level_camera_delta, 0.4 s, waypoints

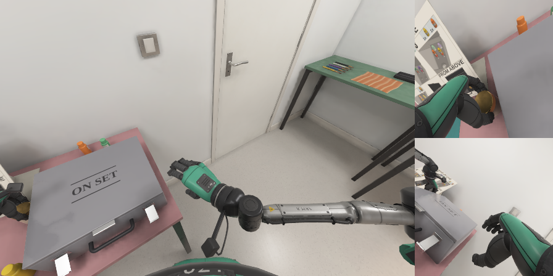R -80 435 234, -52 75 41, -60 -66 45, 64, tips 15 7 124, 21 87 125, 4 87 125, -12 88 122, -27 89 109. L -629 560 196, 0 100 1, 71 1 -70, 48, tips 15 -15 124, 24 -78 125, 6 -80 125, -10 -43 56, -22 -42 51. Base. Head -3 44. Camera 610, 0 72 69, 100 0 0

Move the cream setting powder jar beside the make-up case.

R500500500500500500501t500499500i500500500m500500500r500500500l500501500 L500498500500500500487t500501500i500499500m500499500r500500500l501501501 B500500500 E500500
